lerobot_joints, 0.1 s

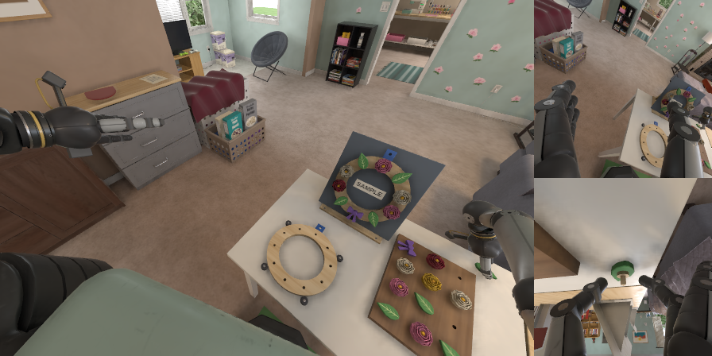R joints 54 32 -30 26 -40 -82 53, 586 -615 27, -25 -57 -79, 92 -39 -1, 45, tips 0 -32 145, 23 101 131, 0 31 147, -23 103 129. L joints 107 130 -70 141 -52 15 -146, 396 447 465, 88 -21 -43, -6 -94 34, 126, tips 0 76 145, 23 -74 147, 0 -74 147, -23 -74 147. Torso joints 759. Base. Camera 128 27 709, 64 23 -73, 34 -94 0
{"right_j1.pos": 53.9, "right_j2.pos": 31.5, "right_j3.pos": -29.8, "right_j4.pos": 25.6, "right_j5.pos": -40.5, "right_j6.pos": -82.1, "right_j7.pos": 53.0, "right_grip.pos": 36, "right_thumb_x.pos": 0.0, "right_thumb_y.pos": -32.0, "right_thumb_z.pos": 145.0, "right_index_x.pos": 23.0, "right_index_y.pos": 101.0, "right_index_z.pos": 130.7, "right_middle_x.pos": 0.0, "right_middle_y.pos": 30.8, "right_middle_z.pos": 146.5, "right_ring_x.pos": -23.0, "right_ring_y.pos": 102.9, "right_ring_z.pos": 128.7, "left_j1.pos": 106.6, "left_j2.pos": 130.4, "left_j3.pos": -70.5, "left_j4.pos": 140.8, "left_j5.pos": -51.9, "left_j6.pos": 15.4, "left_j7.pos": -146.2, "left_grip.pos": 100, "left_thumb_x.pos": 0.0, "left_thumb_y.pos": 75.8, "left_thumb_z.pos": 144.9, "left_index_x.pos": 23.0, "left_index_y.pos": -74.1, "left_index_z.pos": 146.5, "left_middle_x.pos": 0.0, "left_middle_y.pos": -74.1, "left_middle_z.pos": 146.5, "left_ring_x.pos": -23.0, "left_ring_y.pos": -74.1, "left_ring_z.pos": 146.5, "t1.pos": 759.0, "forward.pos": 0.0, "left.pos": 0.0, "turn_left.pos": 0.0}

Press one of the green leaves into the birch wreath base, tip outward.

{"right_j1.pos": 55.3, "right_j2.pos": 30.0, "right_j3.pos": -31.3, "right_j4.pos": 21.1, "right_j5.pos": -35.3, "right_j6.pos": -80.2, "right_j7.pos": 49.8, "right_grip.pos": 36, "right_thumb_x.pos": 0.0, "right_thumb_y.pos": -31.7, "right_thumb_z.pos": 145.0, "right_index_x.pos": 23.0, "right_index_y.pos": 103.3, "right_index_z.pos": 128.5, "right_middle_x.pos": 0.0, "right_middle_y.pos": 31.3, "right_middle_z.pos": 146.2, "right_ring_x.pos": -23.0, "right_ring_y.pos": 103.3, "right_ring_z.pos": 128.1, "left_j1.pos": 106.7, "left_j2.pos": 130.5, "left_j3.pos": -70.5, "left_j4.pos": 140.8, "left_j5.pos": -51.9, "left_j6.pos": 15.5, "left_j7.pos": -146.3, "left_grip.pos": 100, "left_thumb_x.pos": 0.0, "left_thumb_y.pos": 75.8, "left_thumb_z.pos": 144.9, "left_index_x.pos": 23.0, "left_index_y.pos": -74.1, "left_index_z.pos": 146.5, "left_middle_x.pos": 0.0, "left_middle_y.pos": -74.1, "left_middle_z.pos": 146.5, "left_ring_x.pos": -23.0, "left_ring_y.pos": -74.1, "left_ring_z.pos": 146.5, "t1.pos": 759.0, "forward.pos": 0.0, "left.pos": 0.1, "turn_left.pos": 0.0}
